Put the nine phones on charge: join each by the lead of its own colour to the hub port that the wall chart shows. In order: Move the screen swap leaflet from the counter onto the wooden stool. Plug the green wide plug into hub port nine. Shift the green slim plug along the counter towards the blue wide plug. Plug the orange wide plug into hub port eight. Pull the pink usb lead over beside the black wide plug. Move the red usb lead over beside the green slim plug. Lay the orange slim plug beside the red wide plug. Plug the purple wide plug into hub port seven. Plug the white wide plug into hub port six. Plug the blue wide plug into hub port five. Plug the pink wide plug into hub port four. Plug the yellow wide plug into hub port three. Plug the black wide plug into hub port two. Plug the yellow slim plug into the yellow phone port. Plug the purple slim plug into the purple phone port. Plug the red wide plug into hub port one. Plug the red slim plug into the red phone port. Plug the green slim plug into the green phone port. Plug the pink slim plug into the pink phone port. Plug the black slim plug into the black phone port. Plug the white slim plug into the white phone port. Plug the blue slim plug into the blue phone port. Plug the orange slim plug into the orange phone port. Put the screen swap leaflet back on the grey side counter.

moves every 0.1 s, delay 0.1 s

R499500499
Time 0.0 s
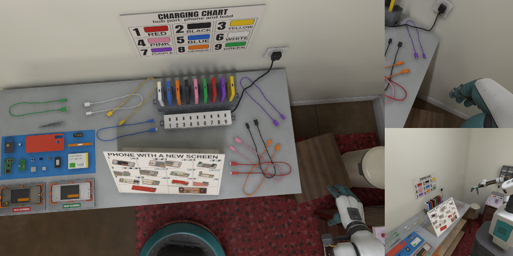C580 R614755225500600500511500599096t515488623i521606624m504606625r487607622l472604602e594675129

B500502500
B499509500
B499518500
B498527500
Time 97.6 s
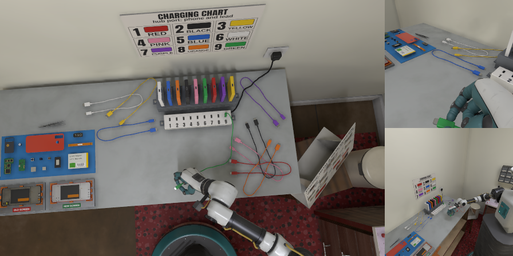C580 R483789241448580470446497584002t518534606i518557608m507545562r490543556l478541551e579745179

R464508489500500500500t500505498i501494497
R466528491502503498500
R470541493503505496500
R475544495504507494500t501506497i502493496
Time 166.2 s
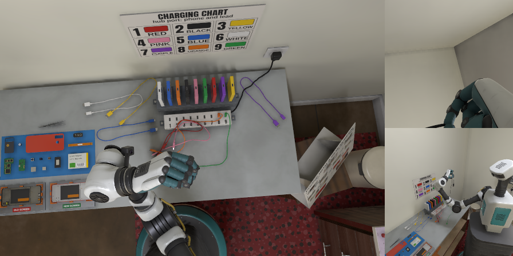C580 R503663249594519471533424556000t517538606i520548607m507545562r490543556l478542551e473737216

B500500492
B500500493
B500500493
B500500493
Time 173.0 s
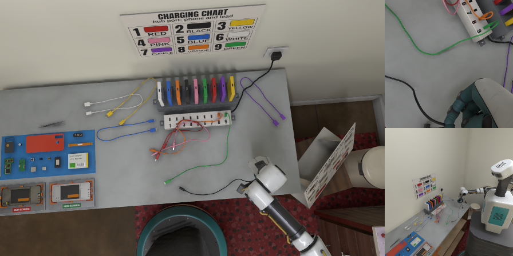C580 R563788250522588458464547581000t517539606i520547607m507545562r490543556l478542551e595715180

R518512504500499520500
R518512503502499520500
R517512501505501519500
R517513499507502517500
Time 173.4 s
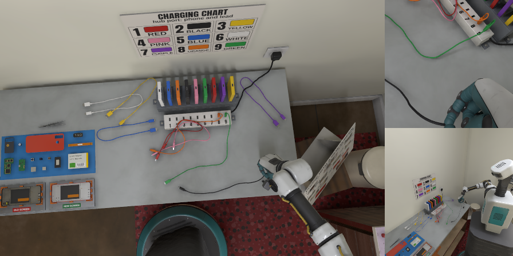C580 R569793251500591458452537579000t517539606i520547607m507545562r490543556l478542551e596703183

R517513498508503516500
R514512496510504517500t502510495i502490493
R513511496512505517500t502506497i501494496
R509514497511503512500t502505498i501495496
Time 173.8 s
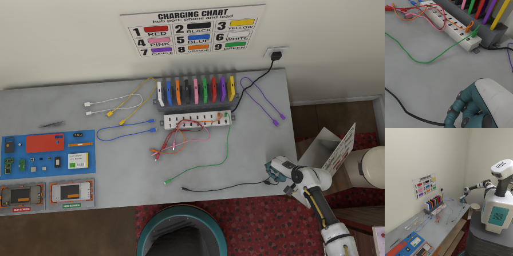C580 R576798251476592470449514585000t516539606i520547607m507545562r490543556l478542551e597703182

R503521499509500506500
R499528500507497500500
R498532501506495495500
R497529502504495494500t502506497i501494496
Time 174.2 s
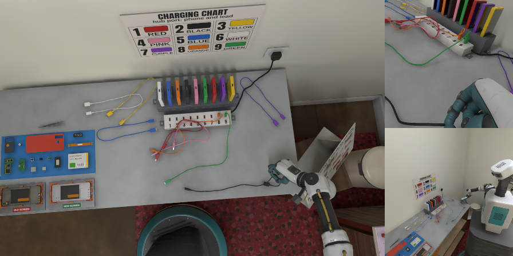C580 R578806251466593483449497586000t516538606i520548607m507545562r490543556l478542551e595717177

R497523502503496494500t502505497
R498518502503497495500
R498514501503498496500
R498510500502498497500
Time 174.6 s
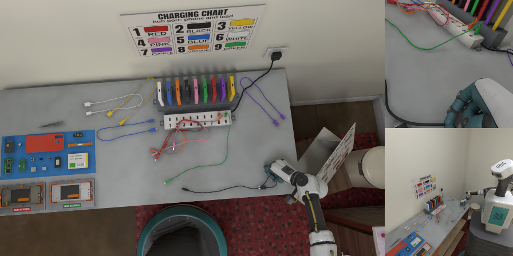C580 R578816252475596486443497582000t517538606i520547607m507545562r490543556l478542551e591729175

R499505500
hold
hold
hold
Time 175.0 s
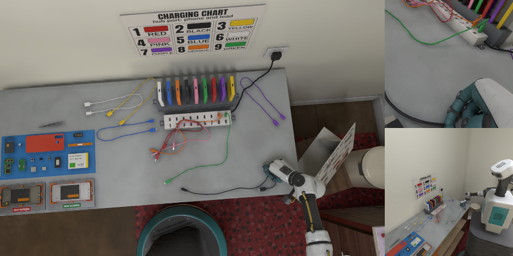C580 R578819252477597487442497581000t517538606i520547607m507545562r490543556l478542551e589732174

R502497510500502500500
R505495521500504500500
R509496530500505500500
R511500534500505500500
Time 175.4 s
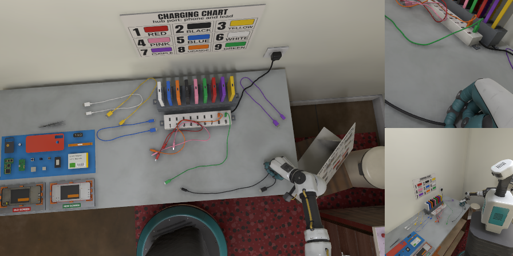C580 R580817258477597488445497583000t517538606i520547607m507545562r490543556l478542551e585735179

R509503529
R505505521t502507497
R502504510t502505498
R499502503
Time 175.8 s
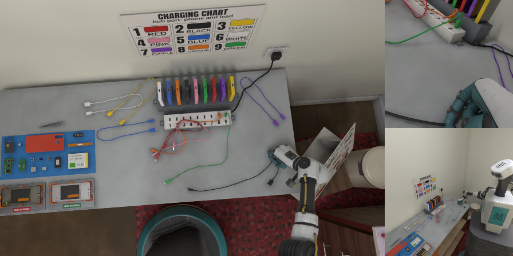C580 R583818269476596489448497585000t517538606i520547607m507545562r490543556l478542551e576740192

hold
hold
R499500500500501500500
hold
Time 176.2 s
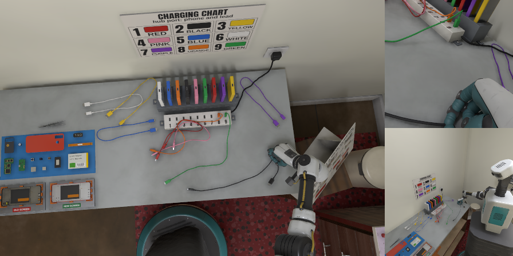C580 R583819269476597489448497585000t517538606i520547607m507545562r490543556l478542551e575740192

R500500499
hold
hold
hold
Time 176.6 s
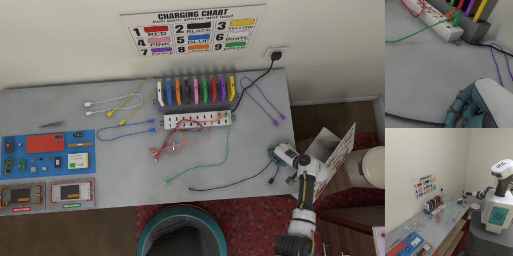C580 R583819269476596489449497586000t517538606i520547607m507545562r490543556l478542551e576740192

hold
hold
hold
hold
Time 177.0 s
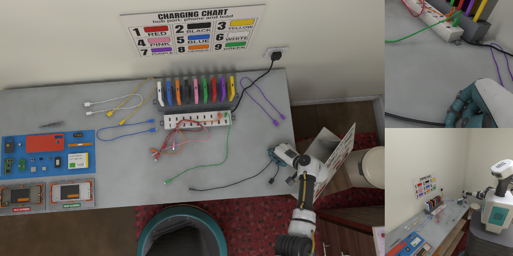C580 R584819269476596489449497586000t517538606i520547607m507545562r490543556l478542551e576740192

hold
hold
hold
hold
